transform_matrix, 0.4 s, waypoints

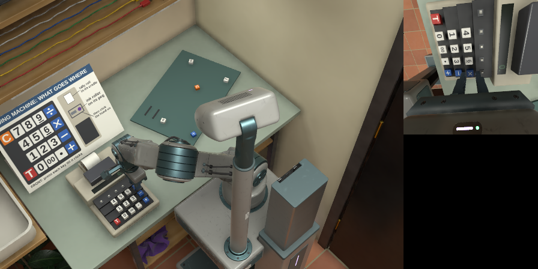R 331 260 86, 0 0 -100, 100 1 0, 22. Base. Camera -530 623 1674, 45 -35 -82, -65 -76 -3
matrix: -0.008 1.000 0.001 0.331 1.000 0.008 0.002 0.260 0.002 0.001 -1.000 0.086; gripper: 0.022
base: 0.000 0.000 0.000

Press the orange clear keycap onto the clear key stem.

matrix: -0.168 0.986 0.002 0.368 0.986 0.168 0.003 0.184 0.003 0.002 -1.000 0.116; gripper: 0.028
